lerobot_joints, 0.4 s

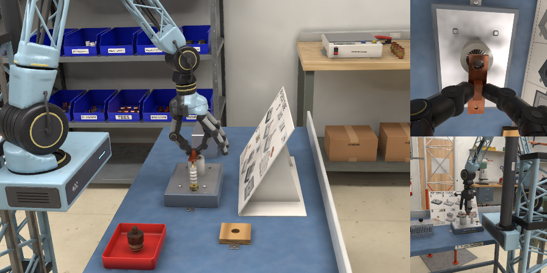R joints -55 13 -20 135 3 29 32, 429 257 947, 8 -1 -100, 100 2 8, 8, tips 0 -18 175, 30 94 177, 0 13 177, -30 95 176. Torso joints 470. Camera 684 -1120 1520, -15 92 -36, 99 14 -4
{"j1.pos": -55.3, "j2.pos": 13.2, "j3.pos": -20.2, "j4.pos": 135.0, "j5.pos": 2.7, "j6.pos": 29.4, "j7.pos": 32.1, "grip.pos": 5, "thumb_x.pos": 0.0, "thumb_y.pos": -17.6, "thumb_z.pos": 174.8, "index_x.pos": 30.3, "index_y.pos": 94.4, "index_z.pos": 176.7, "middle_x.pos": 0.0, "middle_y.pos": 13.3, "middle_z.pos": 177.4, "ring_x.pos": -30.3, "ring_y.pos": 95.3, "ring_z.pos": 175.9, "t1.pos": 470.1}

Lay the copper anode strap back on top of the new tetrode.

{"j1.pos": -55.2, "j2.pos": 15.2, "j3.pos": -20.1, "j4.pos": 135.6, "j5.pos": 4.2, "j6.pos": 27.0, "j7.pos": 30.9, "grip.pos": 0, "thumb_x.pos": 0.0, "thumb_y.pos": -10.5, "thumb_z.pos": 172.2, "index_x.pos": 30.3, "index_y.pos": 94.3, "index_z.pos": 176.7, "middle_x.pos": 0.0, "middle_y.pos": 0.6, "middle_z.pos": 172.2, "ring_x.pos": -30.3, "ring_y.pos": 95.1, "ring_z.pos": 176.0, "t1.pos": 469.6}
